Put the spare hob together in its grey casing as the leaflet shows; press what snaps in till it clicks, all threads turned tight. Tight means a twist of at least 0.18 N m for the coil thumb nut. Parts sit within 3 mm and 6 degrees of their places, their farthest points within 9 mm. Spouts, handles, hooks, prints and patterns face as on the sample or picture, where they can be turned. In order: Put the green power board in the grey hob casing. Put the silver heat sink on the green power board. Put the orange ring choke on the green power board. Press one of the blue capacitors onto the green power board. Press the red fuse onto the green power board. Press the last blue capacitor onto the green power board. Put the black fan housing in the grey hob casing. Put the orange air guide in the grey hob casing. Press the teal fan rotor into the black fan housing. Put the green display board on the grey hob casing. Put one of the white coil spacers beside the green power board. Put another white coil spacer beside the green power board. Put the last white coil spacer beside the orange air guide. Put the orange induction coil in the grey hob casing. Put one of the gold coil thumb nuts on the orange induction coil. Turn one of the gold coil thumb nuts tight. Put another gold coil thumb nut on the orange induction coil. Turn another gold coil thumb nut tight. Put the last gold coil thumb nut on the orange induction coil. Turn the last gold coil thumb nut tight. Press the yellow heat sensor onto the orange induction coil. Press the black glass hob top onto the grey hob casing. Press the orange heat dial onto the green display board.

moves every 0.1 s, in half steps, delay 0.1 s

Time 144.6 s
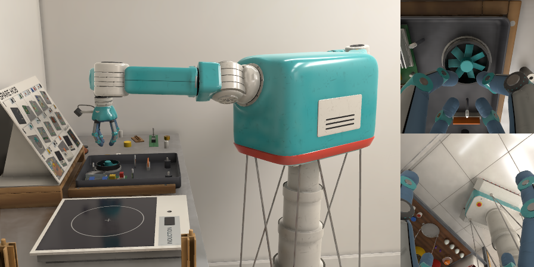C513 R587590708499600500524500403126t500427623i572500623m500572623r428500623e660529707 L417591618502600500422501563032t500523623i523500623m500477623r477500623e439532550

L499466498499500503500
hold
hold
hold
B504500498
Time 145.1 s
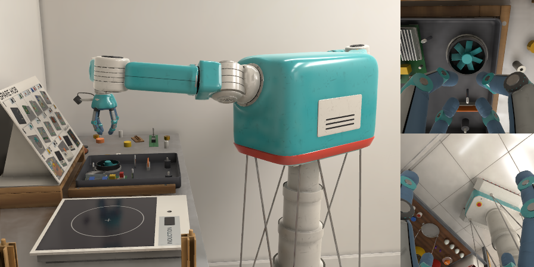C513 R587590708499600500524500403126t500427623i572500623m500572623r428500623e660529707 L417583618500600500422500563032t500523623i523500623m500477623r477500623e440529549

L502498499 B516500492
B531499482
B543499473
R499502504 L499502509 B550499471
B548499471
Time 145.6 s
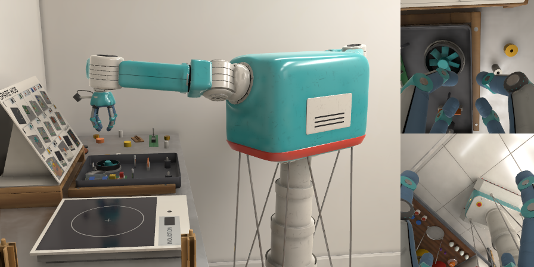C513 R585590718499600500520500402126t500427623i572500623m500572623r428500623e658529714 L412583634500600500425500566032t500523623i523500623m500477623r477500623e432529565

B541498478
R503496497 B528497490
L503494492 B513496502
hold
R501494493
